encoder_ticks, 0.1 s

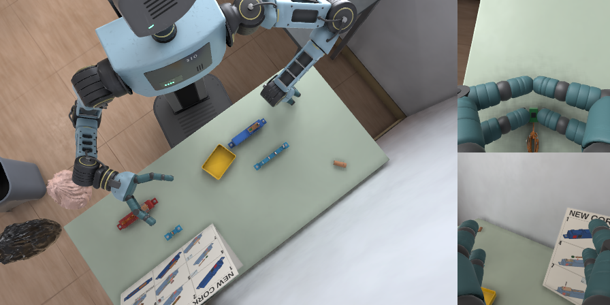R joints -16 23 32 144 -92 60 -124, 424 -221 331, 74 67 -8, 67 -74 4, 112, tips 19 -66 131, 19 66 131, -19 66 131, -19 -66 131. L joints 75 72 -124 133 -130 95 90, 229 369 7, -16 54 -83, 96 28 0, 0, tips 19 6 109, 19 -7 109, -19 -11 109, -19 11 109. Torso joints 689. Base. Camera 503 -39 1221, -12 6 -99, 45 89 0
1863,2314,2417,3684,1001,2734,634,112,19,-66,131,19,66,131,-19,66,131,-19,-66,131,2905,2868,635,3561,564,3124,3068,0,19,6,109,19,-7,109,-19,-11,109,-19,11,109,689,0,0,2048

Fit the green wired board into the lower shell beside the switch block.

1863,2314,2416,3684,1000,2734,635,112,19,-66,131,19,66,131,-19,66,131,-19,-66,131,2904,2866,635,3559,564,3125,3069,0,19,5,108,19,-6,108,-19,-7,107,-19,7,107,689,0,0,2048
